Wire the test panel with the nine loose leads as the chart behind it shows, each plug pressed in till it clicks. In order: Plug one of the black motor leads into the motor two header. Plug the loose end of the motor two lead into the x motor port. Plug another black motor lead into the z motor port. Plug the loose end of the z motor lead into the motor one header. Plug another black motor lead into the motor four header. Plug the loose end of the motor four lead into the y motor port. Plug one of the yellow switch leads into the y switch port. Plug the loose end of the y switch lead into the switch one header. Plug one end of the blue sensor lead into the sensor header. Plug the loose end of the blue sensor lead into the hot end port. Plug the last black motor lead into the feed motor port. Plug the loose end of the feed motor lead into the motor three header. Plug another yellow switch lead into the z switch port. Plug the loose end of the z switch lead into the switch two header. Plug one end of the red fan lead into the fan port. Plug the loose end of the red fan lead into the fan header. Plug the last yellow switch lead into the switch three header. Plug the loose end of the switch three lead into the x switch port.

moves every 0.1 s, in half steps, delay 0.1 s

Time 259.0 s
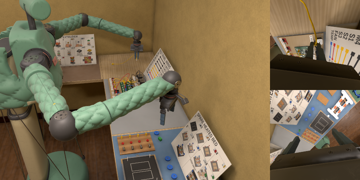C534 R541706493500600500451500413110e430665432 L505765765501600499598499480010e383686796

L454488409528560488500
L452490407526558485500
L451492408524556481500
L446502404522556478500
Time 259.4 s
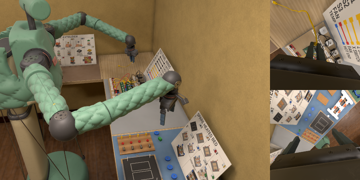C534 R541706493500600500451500413110e430665432 L495763745513598518580500440010e380684798

L446512404519556477500e490508503
L445534407516556476500
L450554416512552477500
L454582430509548476500
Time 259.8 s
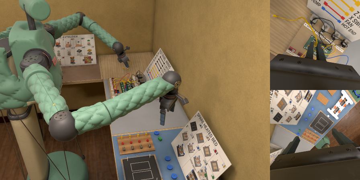C534 R541706493500600500451500413110e430665432 L485766725537590522550501413010e376686799

L463600445507544477500
L473604462504532484500e504546491
L482596478501518490500e517542485
L490574492
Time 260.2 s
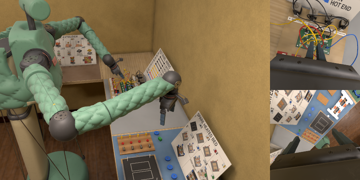C534 R541706493500600500451500413110e431665432 L477785712556582513521501402010e373695798

L494554497
L498526501500500500500
hold
hold
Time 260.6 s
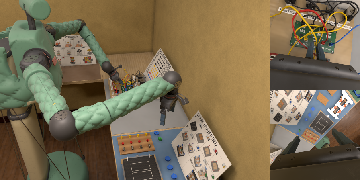C534 R542706493500600500451500413110e431665432 L476798711557581511518501402010e375701796

hold
hold
hold
L498500504
L499500505
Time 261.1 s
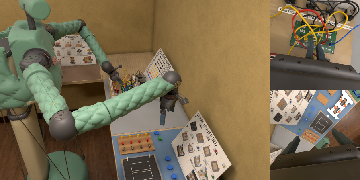C534 R541706493500600500451500413110e431665432 L476797711557581511518501402010e375701796

hold
hold
hold
L508500502
L518504503497502499500
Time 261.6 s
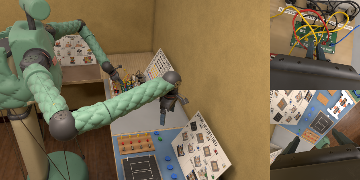C534 R541706493500600500451500413110e431665432 L477798711557581511518501402010e375701796

L515510503
L504514502
L498516501
L498514504
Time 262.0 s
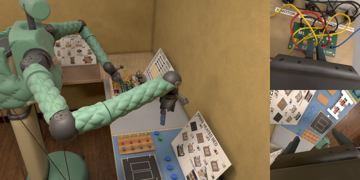C534 R542706493500600500451500413110e431665432 L479800712557581510518500402010e376702796

L494512506
L494512510
L496512500
L496514493e526510489
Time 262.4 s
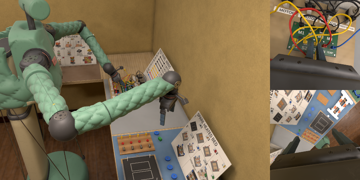C534 R541706493500600500451500413110e431665432 L479801712559580509517499401010e376702796

L496514498e525502492
L494514506e510500497
L494514506
L494508501
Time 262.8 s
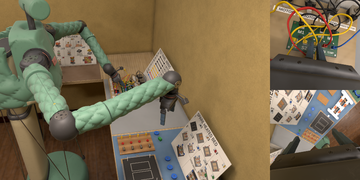C534 R542706493500600500451500413110e431665432 L479803712558581509517499401010e377702795

L496502500
L496498500
L496496500
hold
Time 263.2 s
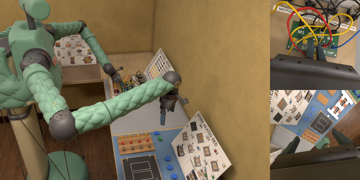C534 R542706493500600500451500413110e431665432 L479803712558581510517500402010e377702795

hold
hold
L498496501
hold
hold
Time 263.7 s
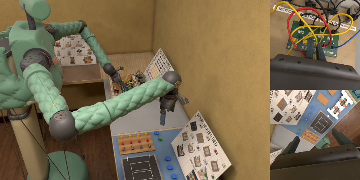C534 R541706493500600500451500413110e430665432 L480803712557581510518500402010e377702795

hold
L498498501
hold
hold
hold
L498498501500500500511
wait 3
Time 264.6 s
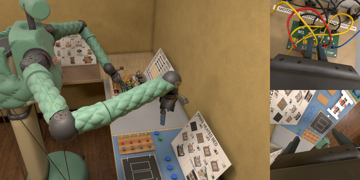C534 R541706493500600500451500413110e431665432 L480802712557581510518500402021e377702795

hold
L489494502
L476488498
L470466497
L476438498
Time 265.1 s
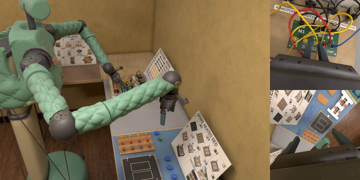C534 R542706493500600500451500413110e431665432 L478801711557581510518500402021e376702796

L483412507500504504500e481452516
L490396522498512513500
L496400540497522527500
L496420553499532538500
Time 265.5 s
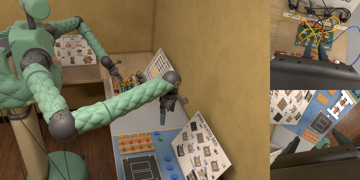C534 R541706493500600500451500413110e430665432 L474785713554584508514500401021e369692799

L499440566500540544500
L501462576503542549500
L502476587508546553500
L501488588511548554500
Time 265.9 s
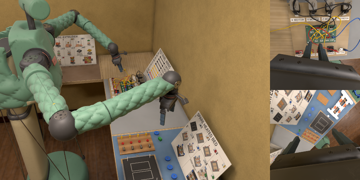C534 R541706493500600500451500413110e431665432 L474772726527596498487501401021e364681802

L501496588517548553500e573482485
L501502588522548550500
L502508590528548548500
L502516590532546546500
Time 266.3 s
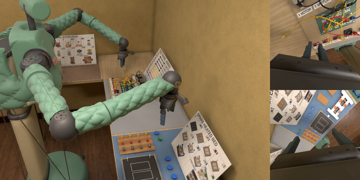C534 R541706493500600500451500413110e431666432 L474771744490599505454500411021e374677800

L504526590537548543500
L505534588539548539500e591504465
L507544587543548537500e593508461
L510552584546546531500e586516461
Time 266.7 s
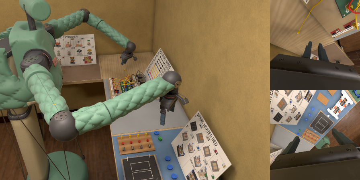C534 R541706493500600500451500413110e430665432 L475776762467588535426500432021e389677795

L511564582546544526500e579530461
L513564574542538520500e574528461
L510564561533530513500
L510556548520520507500
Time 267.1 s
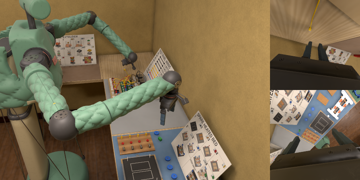C534 R541706493500600500451500413110e430664432 L478788778467566568410500457021e402680789

L505538532508510502500
L500518516
hold
L498498501502500499500
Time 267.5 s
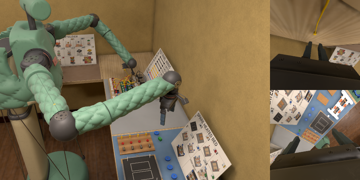C534 R541706493500600500451500413110e430665432 L479797785472558576406500465021e406684786

hold
hold
L498500501
hold
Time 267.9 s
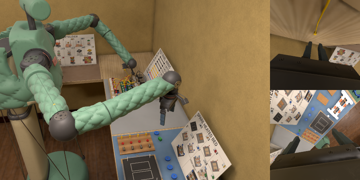C534 R541706493500600500451500413110e430665432 L479797785472557577406500465021e407684786

L496500500
hold
hold
hold
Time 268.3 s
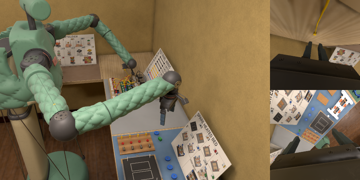C534 R541706493500600500451500413110e430665432 L479797785472557577406500465021e407684786

L494512517500498500500
L492526535500494500500
L489540544500492500500
L489544544500494500500
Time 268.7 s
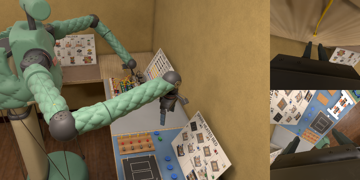C534 R541706493500600500451500413110e430665432 L478800788470557576407500463021e406686786

L487544533498496501500e517528485
L492534518e519520484
L495518508
L497506502
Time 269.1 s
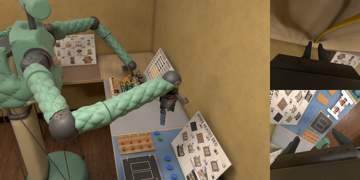C534 R541706493500600500451500413110e430664432 L477809795467558575408499460021e407690785

hold
hold
L498502501500500500478
hold
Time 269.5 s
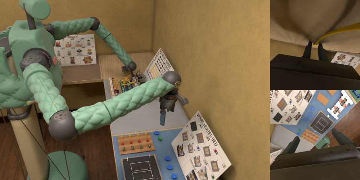C534 R541706493500600500451500413110e430664432 L477810795467557575408500460021e408690785

hold
hold
hold
hold
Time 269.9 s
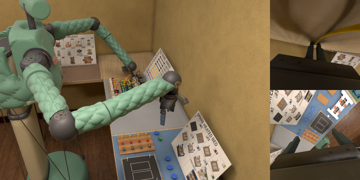C534 R541706493500600500451500413110e430664432 L477810795467557576408500460010e408691784

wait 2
L494474497497500499500
L491444489494496497500
L488414479483484491500
L482402466470472485500e449454532
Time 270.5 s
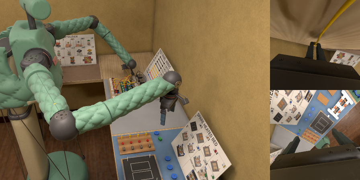C534 R542706493500600500451500413110e430664432 L476803793467560573409500458010e405688787

L481402460462462478500e439456534
L480406454458456471500
L476422447457452467500
L472436440459450462500
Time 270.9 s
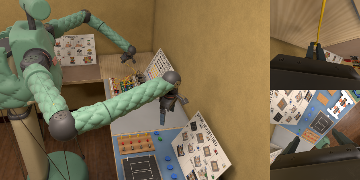C534 R541706493500600500451500413110e430665432 L473783785463582544424501435010e389678795

L467450436461450458500
L465458432463450452500
L463468429468450449500
L463476429474452448500
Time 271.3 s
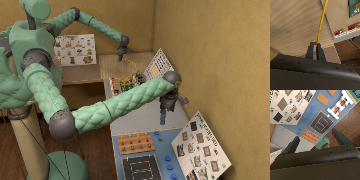C534 R541706493500600500451500413110e430665432 L467774771483598510451501413010e365676802

L460484424479452448500
L459490422482452446500
L458506420486454445500
L458520425493456448500
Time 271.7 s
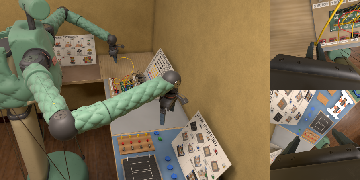C534 R541706493500600500451500413110e431665432 L459771755521598498484501401010e340676804

L462540439497462455500
L467554456498470462500
L474566467500476468500
L479576475500482477500
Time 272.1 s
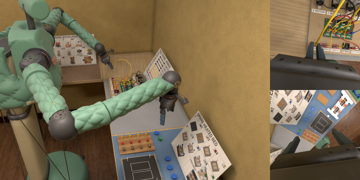C534 R541706493500600500451500413110e431665432 L451780744549587505510500400010e329677803

L483584482501486486500e554528501
L490572492e556524500
L496548498501498497500
L496524500
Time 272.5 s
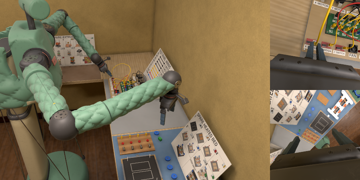C534 R542706494500600500451500413110e431665432 L449796741556582510518500402010e336682804

hold
L497498499
hold
hold
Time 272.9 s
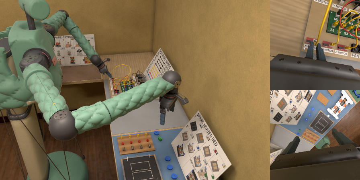C534 R541706493500600500451500413110e431665432 L449798741556582510518500402010e338683804

hold
L500498500
L500496500
hold
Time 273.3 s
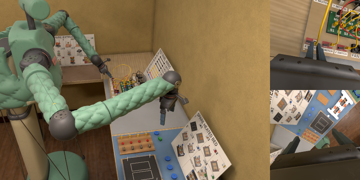C534 R541706493500600500451500413110e431665432 L449798741556582510518500402010e338683804

hold
L500498500
L508504502502500499500
L518512503
L514516504
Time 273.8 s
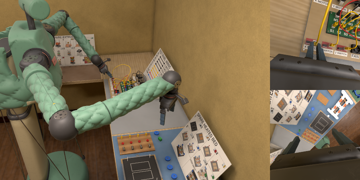C534 R541706493500600500451500413110e431665432 L450798741556582510518500402010e339683804

L505514504
L498514501
L497512499
L496510505
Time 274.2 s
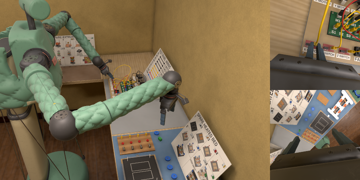C534 R542706493500600500451500413110e431665432 L452802741557582510518500402010e342685803

L495512508
L496514500
L498516492
L496518498
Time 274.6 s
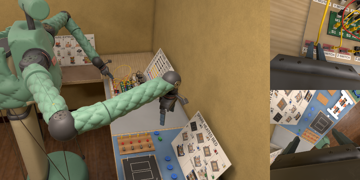C534 R541706493500600500451500413110e431665432 L452802741558581510518500402010e342685803

L494516506
L493520504
L494518501
L495518499
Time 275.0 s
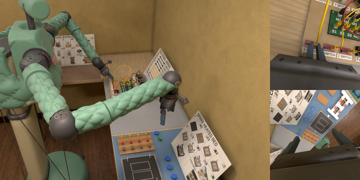C534 R541706493500600500451500413110e431665432 L452804741558581510517500402010e343686803

L495516499
L496508500
L496498500
L497496499
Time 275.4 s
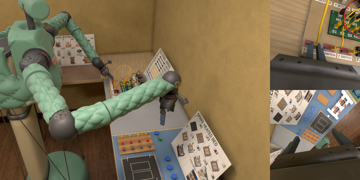C534 R541706493500600500451500413110e431665432 L452804741558581511518500402010e343686803

hold
hold
hold
L497496499499500498511
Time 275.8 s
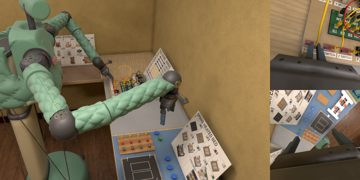C534 R541706493500600500451500413110e431665432 L452804741556582511518500402010e343686803

hold
L496496500500500500500
hold
L496498500
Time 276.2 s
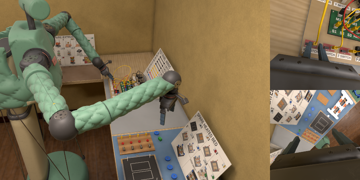C534 R541706493500600500451500413110e431665432 L452803741557582510518500402021e343686803

L487492498
L476482495
L475454496
L478426499
